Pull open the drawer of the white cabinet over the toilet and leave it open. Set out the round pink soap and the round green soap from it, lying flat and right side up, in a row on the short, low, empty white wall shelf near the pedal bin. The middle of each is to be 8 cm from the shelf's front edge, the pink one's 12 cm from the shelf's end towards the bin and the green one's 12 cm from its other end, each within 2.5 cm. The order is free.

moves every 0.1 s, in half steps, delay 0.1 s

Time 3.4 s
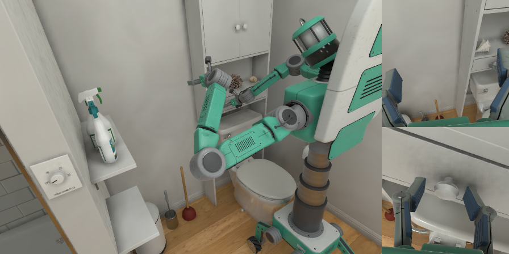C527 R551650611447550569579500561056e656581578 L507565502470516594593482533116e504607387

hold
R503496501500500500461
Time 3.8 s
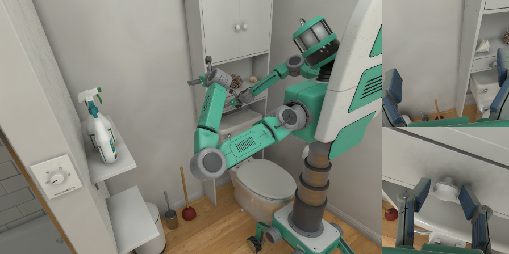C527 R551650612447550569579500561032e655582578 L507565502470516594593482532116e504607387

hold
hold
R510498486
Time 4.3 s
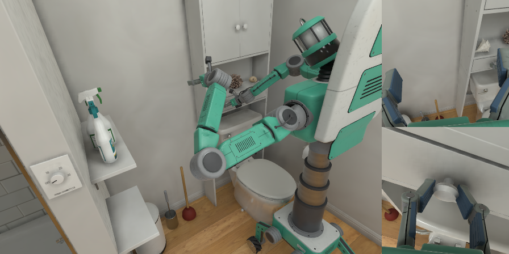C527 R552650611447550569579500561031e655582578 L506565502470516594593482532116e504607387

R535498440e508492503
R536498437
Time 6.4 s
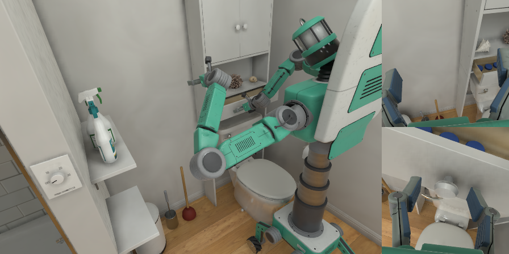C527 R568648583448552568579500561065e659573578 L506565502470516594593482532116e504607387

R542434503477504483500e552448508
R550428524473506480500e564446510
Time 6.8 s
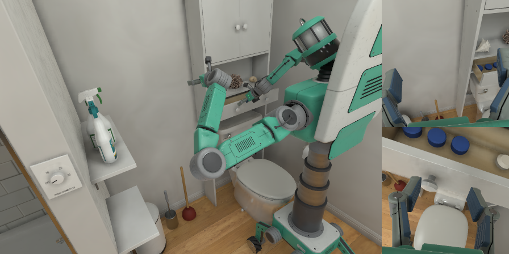C527 R576635585458569559581500558065e670563580 L507565502470516594593482532116e504607387

R554446559469506480500e561484513
R556460569471506481500e554500518
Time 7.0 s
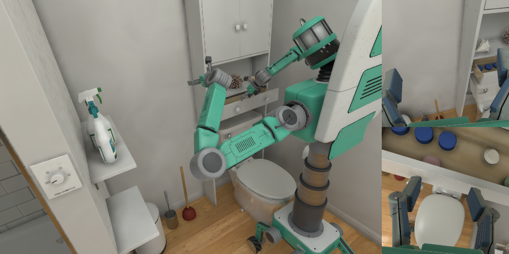C527 R582629591465578552583500556065e678559581 L507565502470516594593482532116e504607387

R559478578471506481500e545516522
R560492584471506481500e534528523
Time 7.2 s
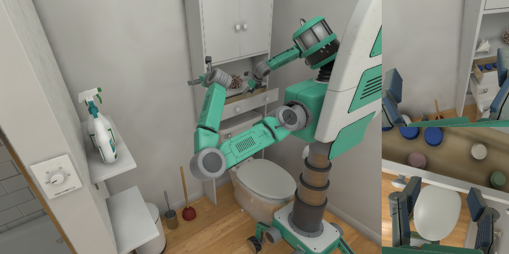C527 R588625599471585544584500554065e684558583 L507565502470516594593482532116e504607387

R559498587472504483500
R559500587473504485500
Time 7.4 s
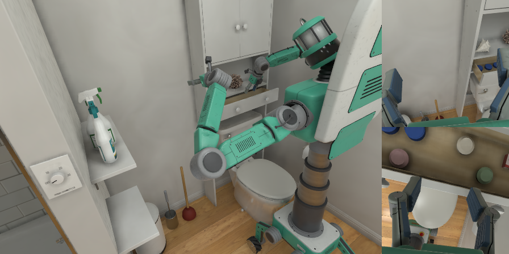C527 R594625608478591535585500553065e689561586 L507565502470516594593482532116e504607387

R560500584475506484500
R555512578477504485500e492538514
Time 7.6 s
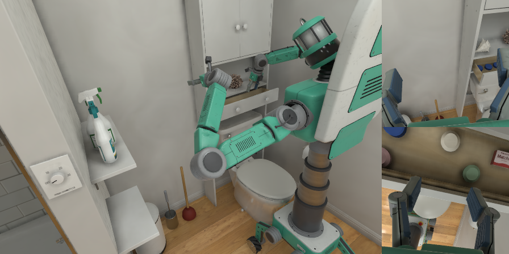C527 R600625618484596525586501551065e692564588 L507565502470516594593482532116e504607387

R548530565478502487500e484546515
R535538547483502489500e480540510
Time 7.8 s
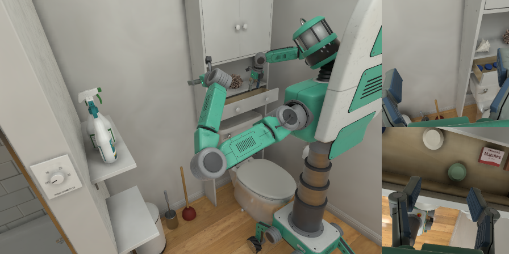C527 R605627626490598516587501550065e692567589 L507565502470516594593482532116e504607387

R521532526491502493500e483532506
R512518510497500497500e487520505
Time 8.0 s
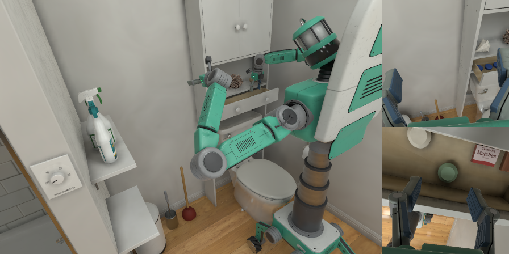C527 R608632631493599511587500549065e690572590 L507565502470516594593482532116e504607387

Re492506501
hold
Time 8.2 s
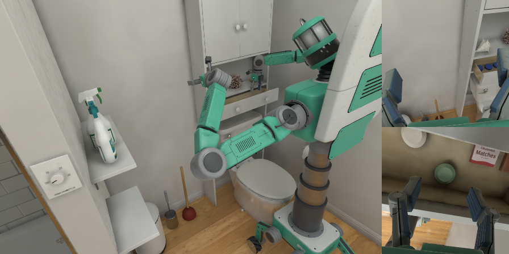C527 R609634632494599509587500549065e690574591 L507565502470516594593482532116e504607387

hold
hold
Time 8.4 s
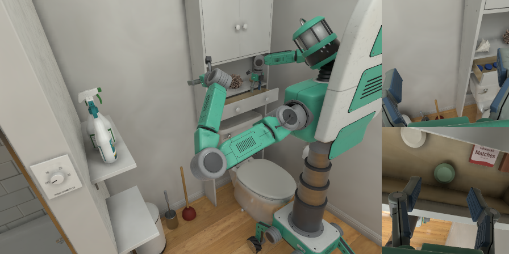C527 R609633632494599510587500549065e690574591 L507565502470516594593482532116e504607387

R502498499
hold
R506496498
hold
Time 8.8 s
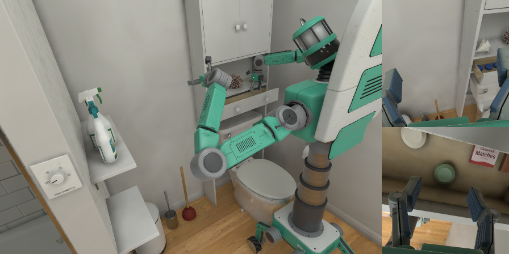C527 R609633632494599510587500549065e690574591 L507565502470516594593482532116e504607387

hold
hold
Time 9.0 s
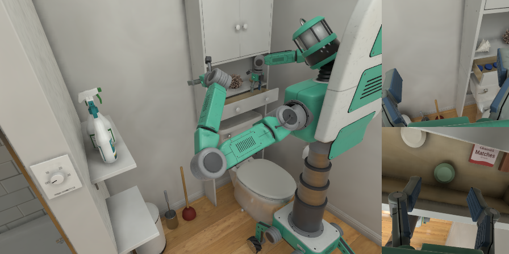C527 R609633631494599510587500549065e690574591 L507565502470516594593482532116e504607387

R502518499
R504540499
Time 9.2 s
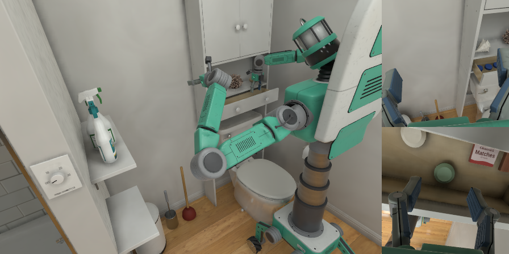C527 R609634631494599510587500549065e690574591 L507565502470516594593482532116e504607387

R504556499
R504560499
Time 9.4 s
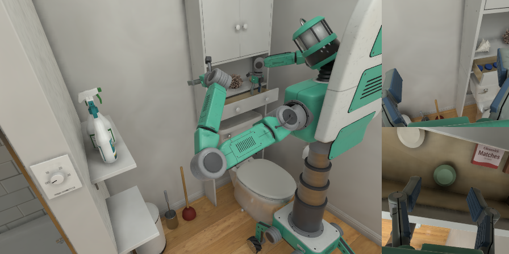C527 R609641632494599510587500549065e690576592 L507565502470516594593482532116e504607387

R504560499500500500500e490536508
R504558499e488534507
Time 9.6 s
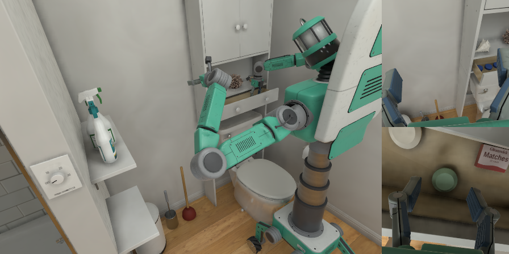C527 R609646631494599510587500550065e690578592 L507565502470516594593482532116e504607387

R504550499e491532505
R504540499
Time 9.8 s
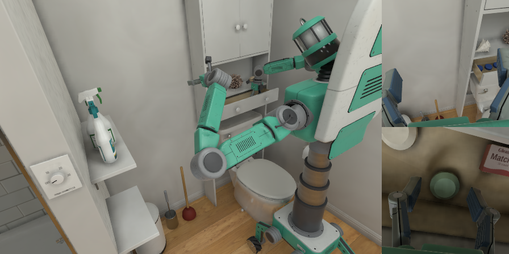C527 R609653632495599510587500549065e689581593 L507565502470516594593482532116e504607387

R504520499
hold
